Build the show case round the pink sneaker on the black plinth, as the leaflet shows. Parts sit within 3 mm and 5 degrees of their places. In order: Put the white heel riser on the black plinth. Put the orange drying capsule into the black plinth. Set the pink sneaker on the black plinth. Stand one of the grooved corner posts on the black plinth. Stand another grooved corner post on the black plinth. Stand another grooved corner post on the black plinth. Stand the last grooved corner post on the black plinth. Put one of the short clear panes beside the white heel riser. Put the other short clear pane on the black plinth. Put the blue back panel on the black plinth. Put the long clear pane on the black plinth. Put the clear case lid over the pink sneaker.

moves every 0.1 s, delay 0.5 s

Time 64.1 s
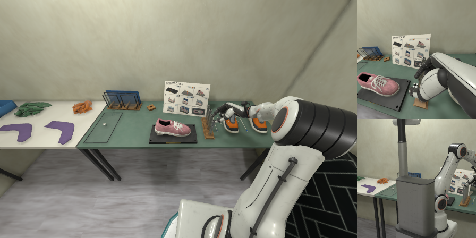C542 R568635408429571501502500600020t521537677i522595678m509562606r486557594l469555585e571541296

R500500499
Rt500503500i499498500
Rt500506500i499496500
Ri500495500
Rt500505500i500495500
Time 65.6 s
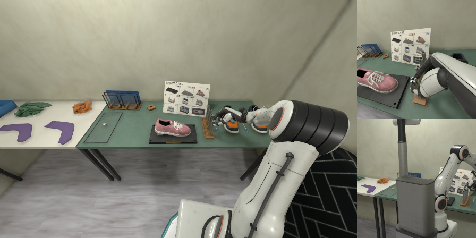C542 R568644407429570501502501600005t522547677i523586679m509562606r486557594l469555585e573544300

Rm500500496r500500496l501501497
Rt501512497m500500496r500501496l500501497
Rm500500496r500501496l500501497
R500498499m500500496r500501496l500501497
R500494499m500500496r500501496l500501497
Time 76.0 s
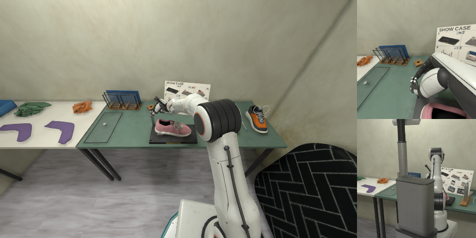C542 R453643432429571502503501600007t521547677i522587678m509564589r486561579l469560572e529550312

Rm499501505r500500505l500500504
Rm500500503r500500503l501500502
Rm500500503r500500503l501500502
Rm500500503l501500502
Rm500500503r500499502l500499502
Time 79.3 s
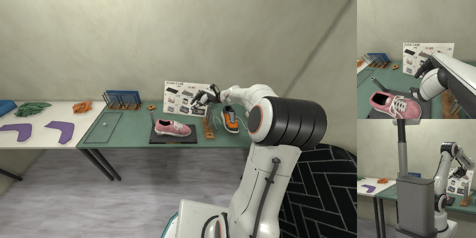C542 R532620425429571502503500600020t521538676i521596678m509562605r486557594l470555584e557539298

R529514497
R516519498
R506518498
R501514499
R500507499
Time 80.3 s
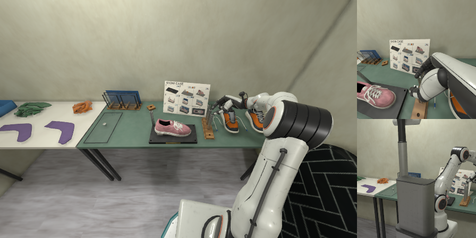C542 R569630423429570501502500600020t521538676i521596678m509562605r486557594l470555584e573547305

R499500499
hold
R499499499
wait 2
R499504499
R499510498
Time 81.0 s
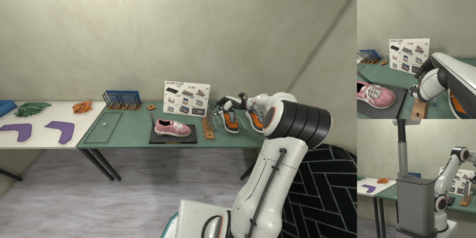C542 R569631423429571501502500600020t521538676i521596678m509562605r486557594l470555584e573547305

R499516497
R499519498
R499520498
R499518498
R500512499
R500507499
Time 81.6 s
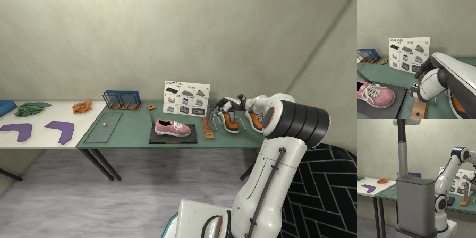C542 R568634422429571501502500600020t521538676i521596678m509562605r486557594l470555584e573548305

R500504499
hold
hold
Rt501502500i500497500
Rt500504500i500495500
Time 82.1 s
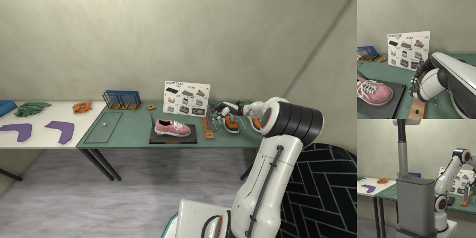C542 R568643422429570501502500600020t521538676i521596678m509562605r486557594l470555584e574550308

Rt500504500i500494500
Rt500503500i500494500
Rt500503500i500494500
Rt500503500i501494500
Rt500503500i501494500
Rt500503500i501494500
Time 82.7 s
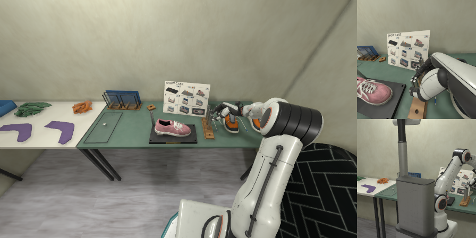C542 R568644422429571501502500600017t521540676i521594678m509562605r486557594l470555584e575551309

Rt500504500i500496500
Rt500503499i500495498m500500499r500500499
Rt501508498i502491497m500500496r500500496l500501497
Rt501512496i502488495m500499495l501500496
Ri502489496m500500495r500500496l501501496
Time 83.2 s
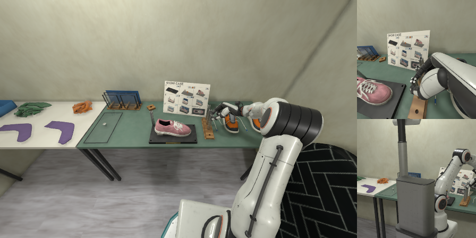C542 R568644422429571501502500600007t521544676i522584679m509562606r486557594l470555584e575551309

Rt501513497i501488496m500500495r500500496l501501496
Rm500500496r500500496
Rm500500496r500501496l500501497
Ri502487496m500500496r500501496l500501497
R500498499m500500496r500501496l500501497
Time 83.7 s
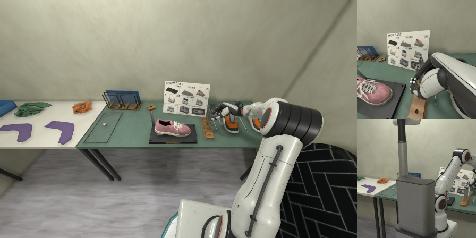C542 R568644422429571501502500600005t521545676i523581678m509562602r486557591l470556582e575551309

R500494499m500500496r500501496l500501497
R500489499m500501496
R500485499r499502498l500501498
R500484499
R500486499
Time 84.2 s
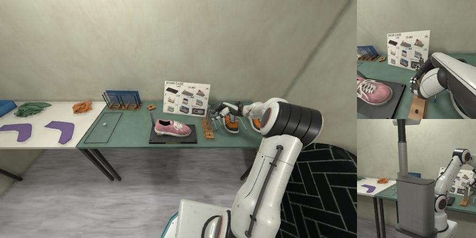C542 R568644422429571501502500600004t521546676i522582678m509562595r486557585l470558576e574551309

R499490499m500501499r500502499
hold
hold
R500499499
hold
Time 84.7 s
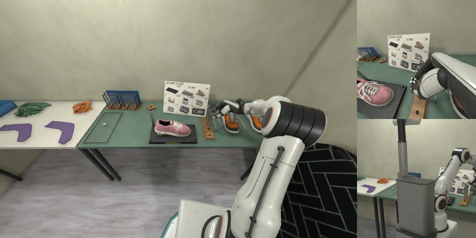C542 R568639422429571502502500600005t521546676i522582678m509563590r486559580l469559572e574549307

R500498499
R500492499
R498483499
R490471497
R481462495
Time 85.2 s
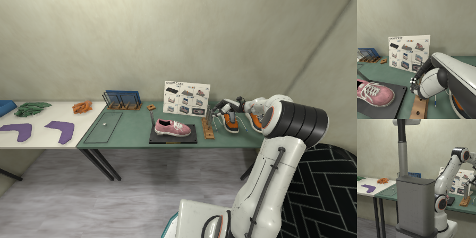C542 R568637422429571501502500600006t521546676i522582678m510564589r486561579l469559572e573548306

R469461491
R461465489
R454470488
R452475487500500500500
R449479486
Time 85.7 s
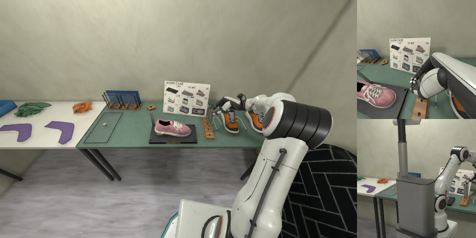C542 R566630422429570502502500600006t521546676i522582678m510564589r486561579l469559572e571546303

R449482485
R449485486
R448486486
R447487485
R447489485
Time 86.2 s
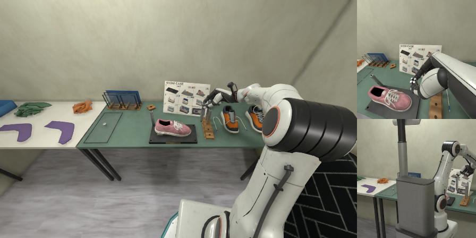C542 R545613416429571502503500600006t521546676i522582678m510564589r486561579l469559572e559536290

R448491485t503512496i502488496
R448493485500501501500
R447495485
R447498485
R448503486500500500500
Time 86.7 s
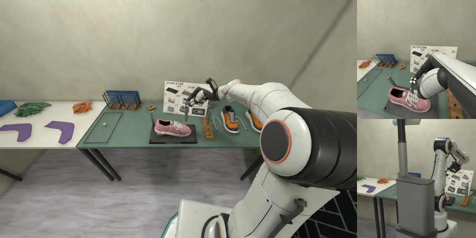C542 R516605409429571502503500600006t521546676i522582678m510564589r486561579l469559572e550531277

R449508486
R450516486
R454524486
R462533488
R470539491499501500500
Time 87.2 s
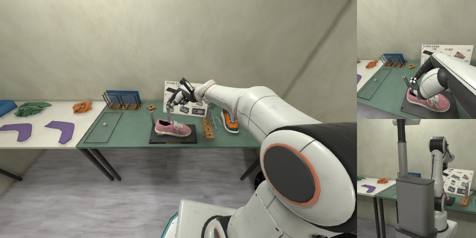C542 R487602402429571502504500600006t522546676i523582678m510564589r486561579l469559572e546529269

R480540494
R489539496
R496535497
R500531498
R501522499
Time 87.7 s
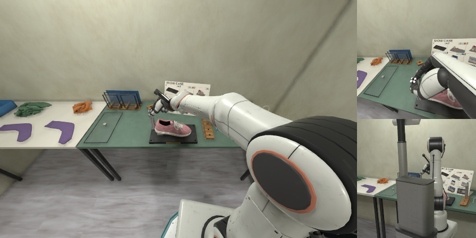C542 R460613395429571502503500600006t522546676i523582678m510564589r486561579l469559572e542530272

R502514499
R502506499
hold
R501499499
hold
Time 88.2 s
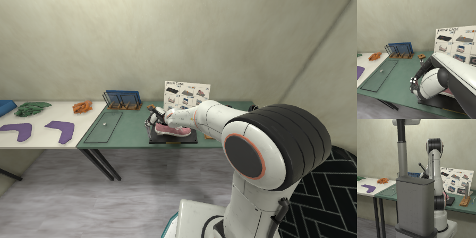C542 R453633393429571502504501600006t522546676i523582678m510564589r486561579l469559572e536532281

Rt501512497
R500500501
R499501502
R499502503
R500502502
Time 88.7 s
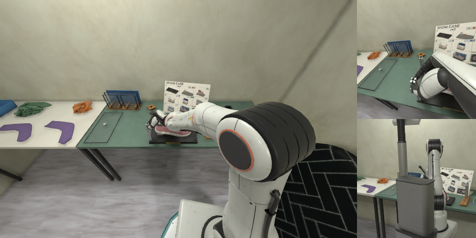C542 R453637393429570503504501600006t522546676i523582678m510564589r486561579l469559572e535533283

R501503501
R501503500
R501502499
R501504499
hold
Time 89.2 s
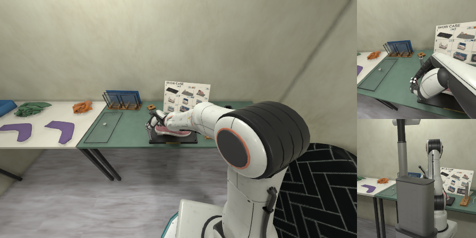C542 R453638394429570503504501600006t522546676i523582678m510564589r486561579l469559572e535534284

R501504499
R501504498499500499500
hold
hold
R501503499
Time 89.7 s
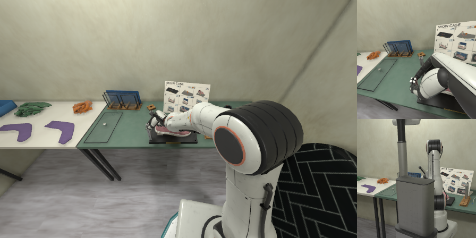C542 R452639395429570503504500600006t522546676i523582678m510564589r486561579l469559572e534534286

R501500499
R501497499
R500495498500500500500
R500493498
R501496498
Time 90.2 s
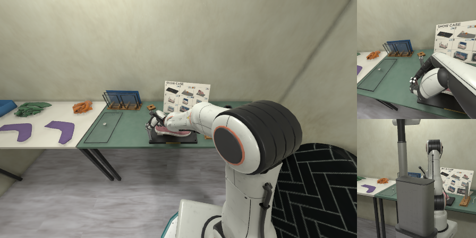C542 R452640395429570503504501600006t523546676i523581678m510564589r486561579l469559572e534534286

R501500499
hold
hold
hold
hold
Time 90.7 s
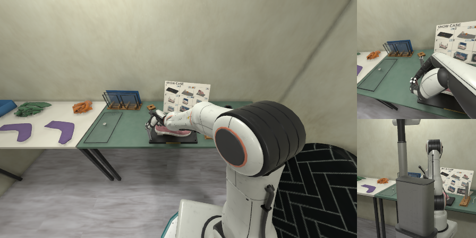C542 R452638395429571502504501600006t522546676i523581678m510564589r486561579l469559572e534534285

hold
hold
R502498499
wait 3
R500500498
R500502497
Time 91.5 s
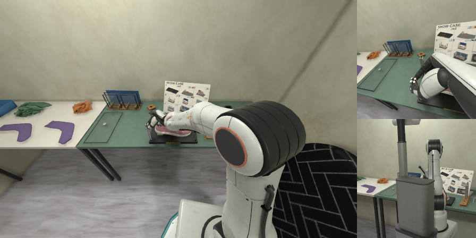C542 R452639395429571502504501600006t522546676i523581678m510564589r486561579l469559572e534534285

R500503497
R500503498
R501503499
R501503499
R501501499
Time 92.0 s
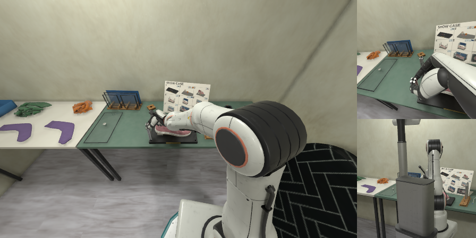C542 R452638395429571502504501600006t522546676i523581678m510564589r486561579l469559572e534534285

hold
hold
R502501499
R503502500
R503504500
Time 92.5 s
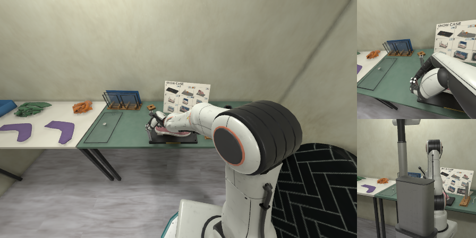C542 R452641394429571502504501600006t522546676i523581678m510564589r486561579l469559572e534534286

R501504499
hold
R501500499t500512497i502488496
hold
hold
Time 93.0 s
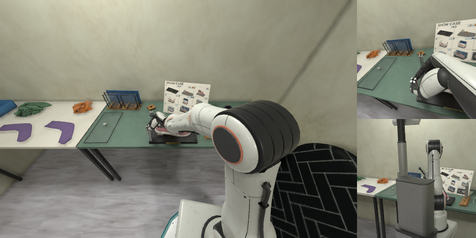C542 R453642394429571502504501600006t522546676i523581678m510564589r486561579l469559572e534534286

R501500499t500509498i501491497
Rt500503499i500497499
Rt500499500i500501500
Rt500499500i500501500
Rt500498500i500502500
Rt500498500i500502500
Rt500494500i499507500m500499502r500499502l500499502
Rt500492500i499512500m499501505
Rt500495500m499499507r500497508l501497507
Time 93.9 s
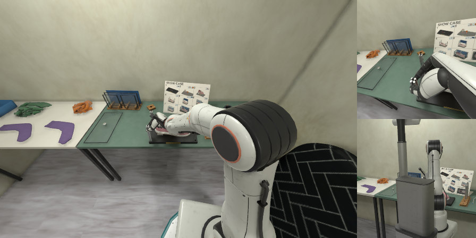C542 R453643394429570502504501600008t522544676i523583678m510564589r486561579l469559572e533535287

Rt500499500i499505500m500498511r500498506l501498505
Rm500498508l501497505
Rm500500503r500500503l501498504
Rm500500503
Rr500500503l501500502
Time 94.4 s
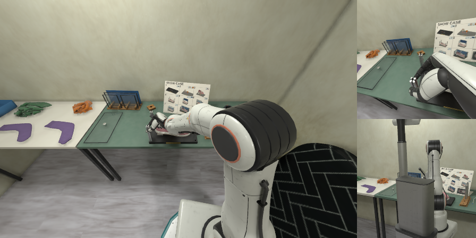C542 R453643394429571502504501600021t522537676i522593678m509565593r486560582l469558574e533535287

Rr500500503l500501502
R501498499m499500502r500500503
R501493499l500501502
R501487499m500500501r500499502
R501479500
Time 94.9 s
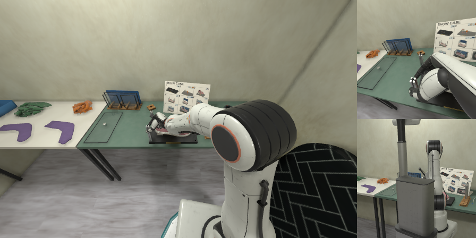C542 R453643394429571502504501600021t522537676i521596678m509562603r486558590l470554582e533535287

R503474500
R512473504
R523476508
R535480513
R544484516
